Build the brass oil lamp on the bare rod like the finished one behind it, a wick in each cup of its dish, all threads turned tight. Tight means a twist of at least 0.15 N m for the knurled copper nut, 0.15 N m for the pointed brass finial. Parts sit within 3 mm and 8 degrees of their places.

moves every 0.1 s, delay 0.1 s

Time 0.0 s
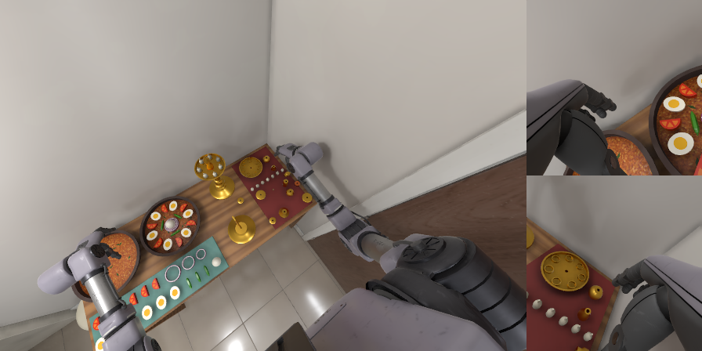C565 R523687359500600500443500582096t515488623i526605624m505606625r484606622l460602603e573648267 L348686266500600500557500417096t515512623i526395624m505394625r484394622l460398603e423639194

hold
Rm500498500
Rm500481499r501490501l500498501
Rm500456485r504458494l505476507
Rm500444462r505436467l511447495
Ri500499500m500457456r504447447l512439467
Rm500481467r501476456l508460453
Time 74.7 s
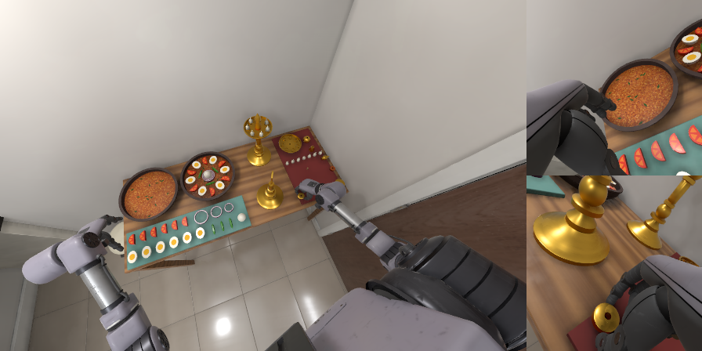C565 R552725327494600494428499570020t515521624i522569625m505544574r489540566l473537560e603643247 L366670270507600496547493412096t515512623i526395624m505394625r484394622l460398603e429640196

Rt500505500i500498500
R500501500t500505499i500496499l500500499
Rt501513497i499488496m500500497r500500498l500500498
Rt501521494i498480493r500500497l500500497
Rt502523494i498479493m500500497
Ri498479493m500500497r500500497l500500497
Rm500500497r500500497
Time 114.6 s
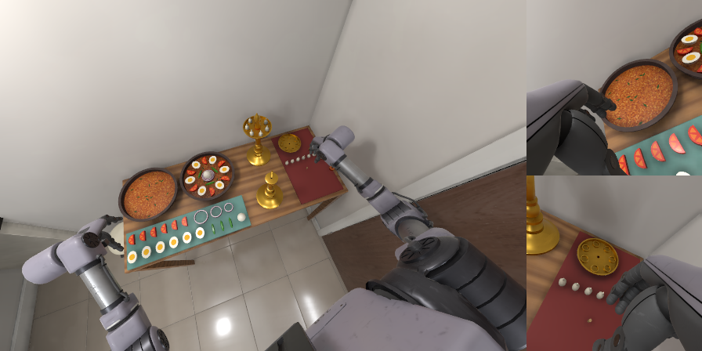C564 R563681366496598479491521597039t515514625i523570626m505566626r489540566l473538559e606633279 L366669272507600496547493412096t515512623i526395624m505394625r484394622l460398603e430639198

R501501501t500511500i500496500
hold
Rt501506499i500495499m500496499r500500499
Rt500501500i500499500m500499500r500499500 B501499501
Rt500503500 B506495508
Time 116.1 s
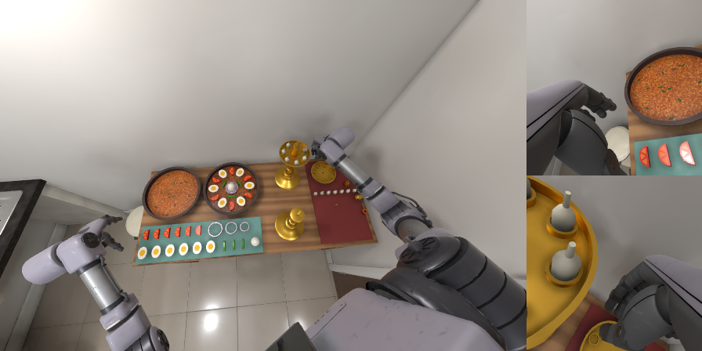C563 R561681371497598479491521597016t515531624i522562626m505562625r489540566l473538560e604632284 L365668275507600497548494413096t515512623i526395624m505394625r484394622l460398603e429638201

hold
hold
hold
hold
hold
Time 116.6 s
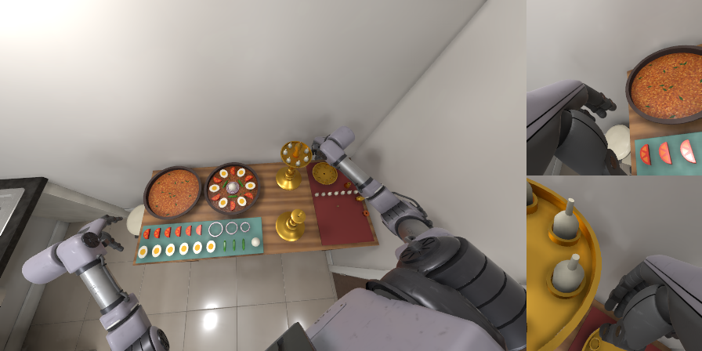C565 R570685368497598479492521598016t515531624i522562626m505562625r489540566l473538560e611636281 L371672275507600496547493412096t515512623i526395624m505394625r484394622l460398603e434642201

R513506502498509500500
R527512504496519499500
R541520504494528499500
R549528504493534499500
R552536504493535500500
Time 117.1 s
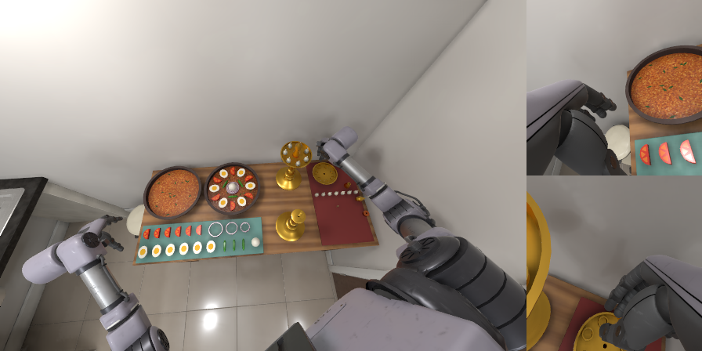C565 R580690369492596475517526595016t515531624i522562626m505562625r489540566l473538560e613634281 L371672275507600496547493412096t515512623i526395624m505394625r484394622l460398603e434642201

R550541507494534501500
R542543511495528501500
R532542513496522501500
R519533509498515501500
R508520505499507500500
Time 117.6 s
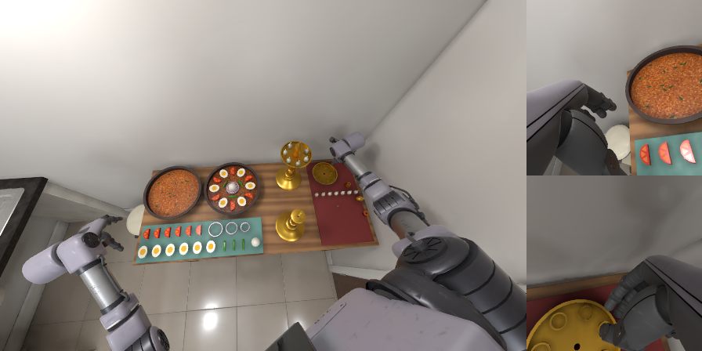C565 R604712373474593473564537567016t515531624i522562626m505562625r489540566l473538560e604635289 L371672275506600496547493412096t515512623i526395624m505394625r484394622l460398603e434642201

R503511502500503499500
hold
hold
hold
hold
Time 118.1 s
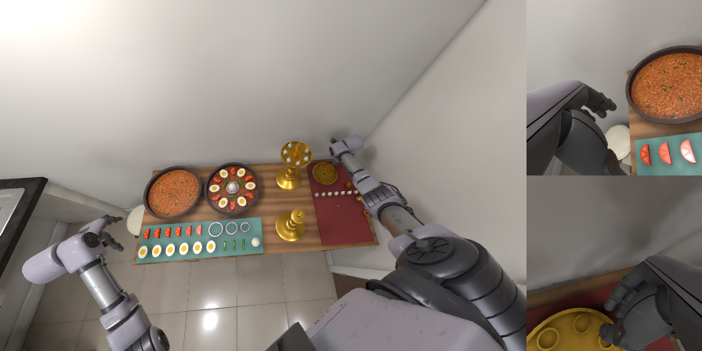C565 R606717375472593475568538562016t515531624i522562626m505562625r489540566l473538560e598635293 L371672275507600496547493412096t515512623i526395624m505394625r484394622l460398603e434642201

hold
hold
R500500499
hold
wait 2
R500504500
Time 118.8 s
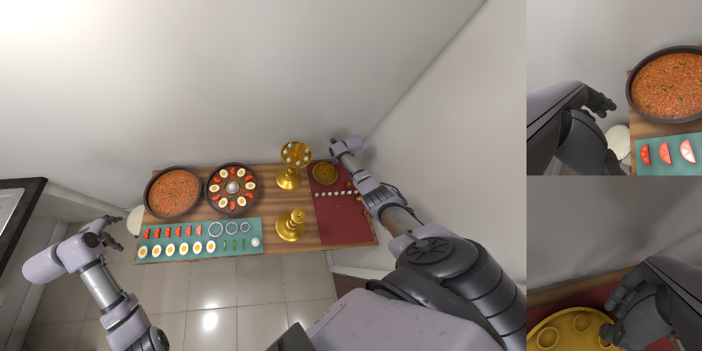C565 R606717374472593475568538563016t515531624i522562626m505562625r489540566l473538560e599635293 L371672275507600496547493412096t515512623i526395624m505394625r484394622l460398603e434642201

R500508500
R500511501
R500513500
R499512500
R500510500
